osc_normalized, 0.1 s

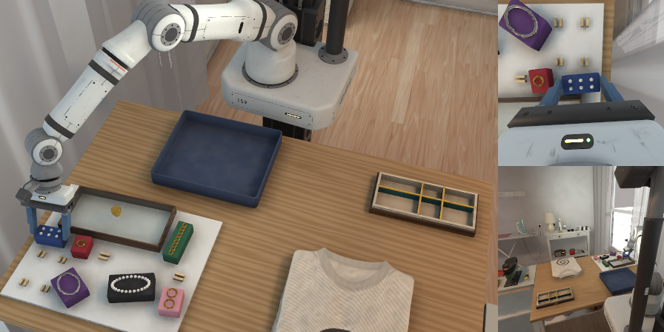R 774 -285 47, 37 6 -93, 18 -98 1, 72. Base. Camera 1380 476 1248, -61 -25 -75, -38 92 0

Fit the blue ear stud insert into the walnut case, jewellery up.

[-0.015, 0.021, 0.118, 0.000, 0.000, 0.000, -0.20, 0.000, 0.000, 0.000]
